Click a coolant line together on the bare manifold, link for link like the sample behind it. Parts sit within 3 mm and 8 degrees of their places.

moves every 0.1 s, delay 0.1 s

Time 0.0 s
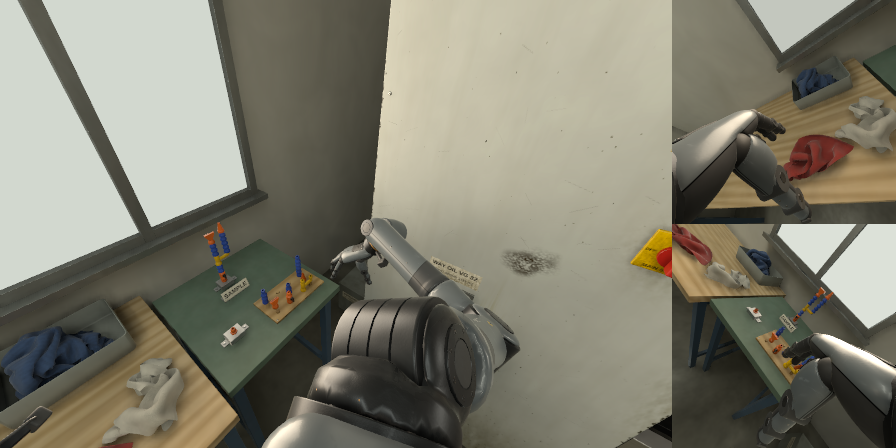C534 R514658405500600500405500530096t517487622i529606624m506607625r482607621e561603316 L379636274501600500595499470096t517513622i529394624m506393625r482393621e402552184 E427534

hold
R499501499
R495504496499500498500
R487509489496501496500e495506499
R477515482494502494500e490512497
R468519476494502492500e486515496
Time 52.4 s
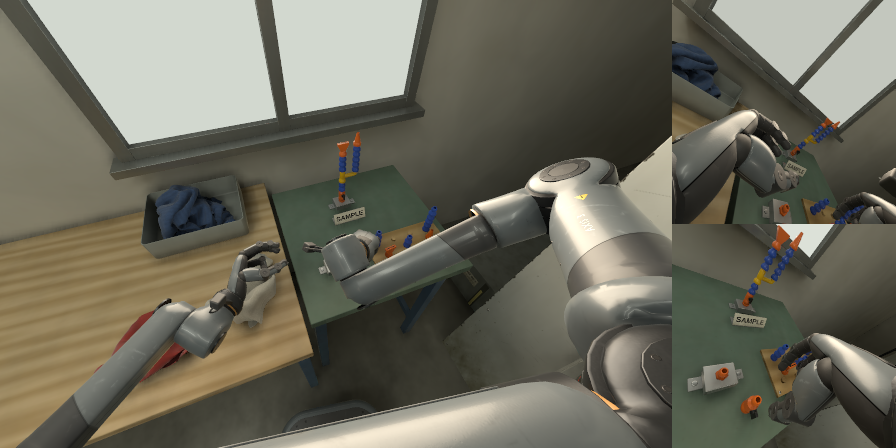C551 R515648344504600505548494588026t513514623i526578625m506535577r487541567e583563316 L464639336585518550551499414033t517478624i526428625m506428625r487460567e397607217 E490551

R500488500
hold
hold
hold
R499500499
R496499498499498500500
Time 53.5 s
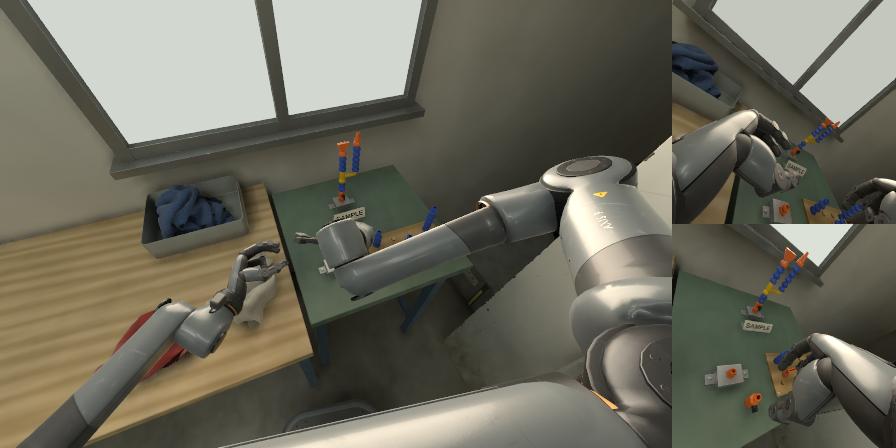C551 R508640340501600497536502593026t513514623i526578625m506535577r487541567e586567313 L464639336585518550551499414033t517478624i526428625m506428625r487460567e397607217 E490551

R479477491494483505500e510521488
R483472494496482505500e511523485
R489469497498481504500e512523483
R496467501500481504500e513522481
R503466505502482504500e514521479
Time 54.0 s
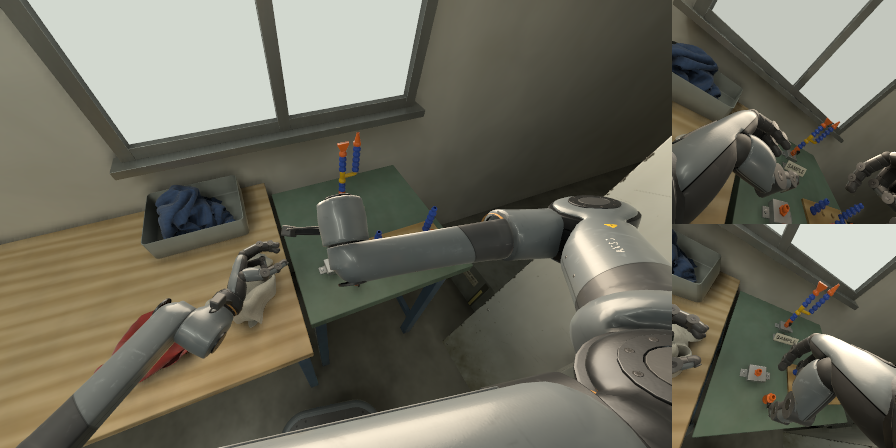C551 R499626336496599488503512599026t513514623i526578625m506535577r487541567e592580305 L464639336585518550551499414033t517478624i526428625m506428625r487460567e397607217 E490551

R509467508504484502500e514519479
R515468509506485501500e512517478
R519471510507487500500e512516478
R522474509507490499500e510513480
R522478508507492498500e509510483
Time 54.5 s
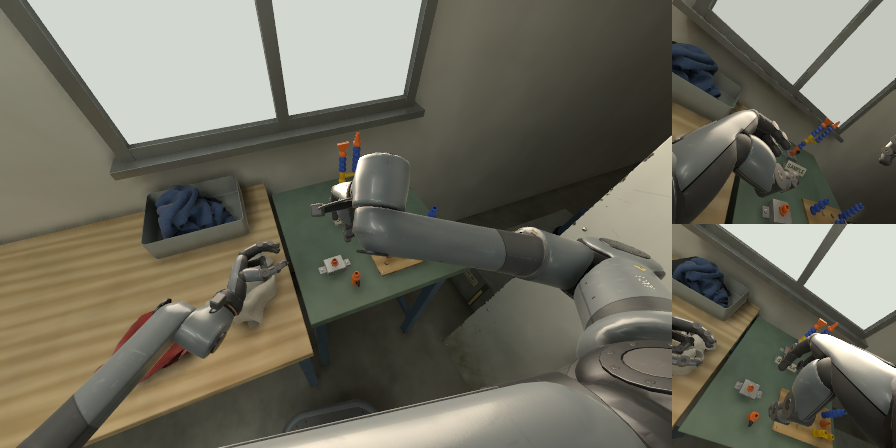C551 R506608342496600497475502597026t513514623i526578625m506535577r487541567e599588294 L464639336585518550551499414033t517478624i526428625m506428625r487460567e397607217 E490551

R520483507507493497500e507508485
R516488505505495497500e505506489
R511492503503497498500e503503493
R505496502502499499500e501501497
hold
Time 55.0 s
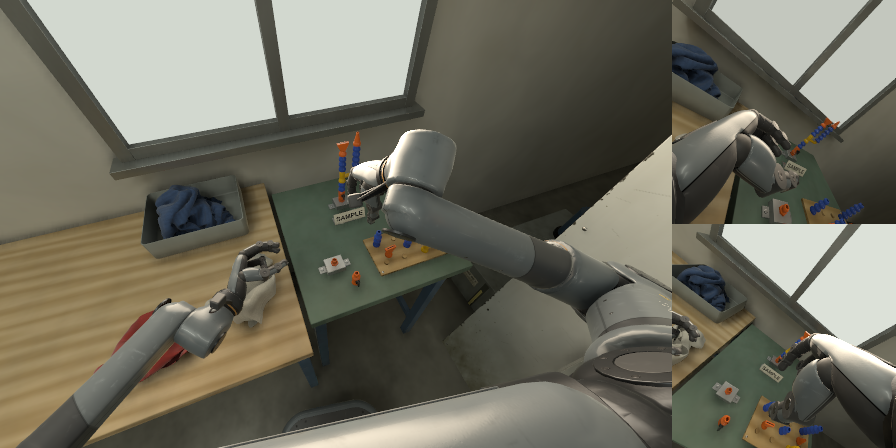C551 R515601345499600506465494594026t513514623i526578625m506535577r487541567e601591288 L464639336585518550551499414033t517478624i526428625m506428625r487460567e397607217 E490551

R500500500
hold
hold
R500495499t503505500i500497500m500518536
R500493499500502500500m500539547
R499511500500508500500t503504500
